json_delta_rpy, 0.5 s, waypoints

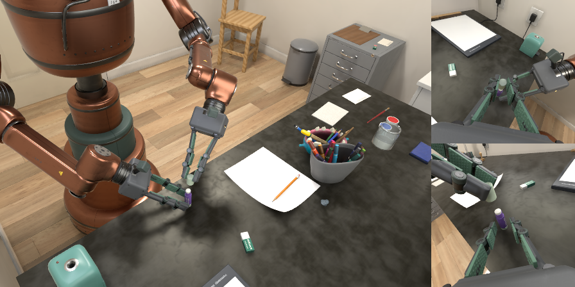R 685 -60 32, 54 63 -55, 76 -65 0, 38. L 695 -31 133, 34 -69 -64, -89 -45 0, 19. Camera 1145 -412 786, -51 53 -67, 67 74 7

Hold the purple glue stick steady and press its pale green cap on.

{"right": {"position": {"x": 2.9, "y": 4.0, "z": -3.9}, "rotation": {"roll": -0.1, "pitch": -0.1, "yaw": -0.6}, "grip": 0.00}, "left": {"position": {"x": -1.7, "y": -6.6, "z": -6.3}, "rotation": {"roll": -0.3, "pitch": -0.4, "yaw": 0.3}, "grip": 0.00}}
